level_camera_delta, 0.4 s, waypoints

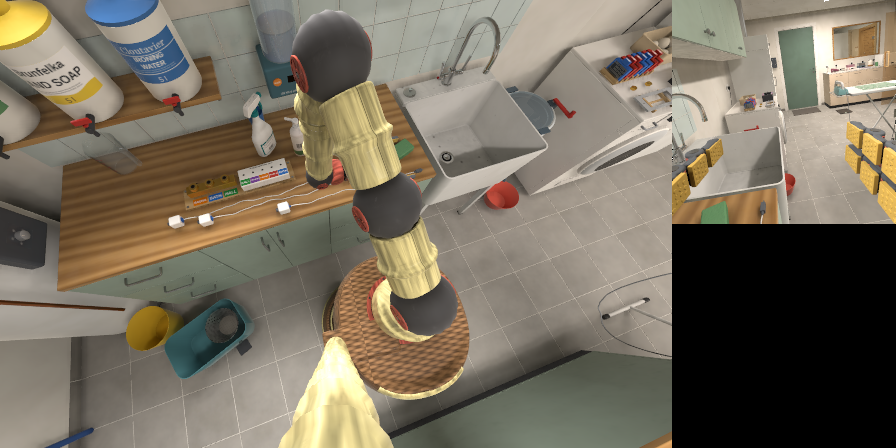R 219 676 481, 96 7 26, 26 10 -96, 132. Camera 977, 0 93 36, 100 0 0

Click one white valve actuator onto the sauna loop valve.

R490501499499500503460
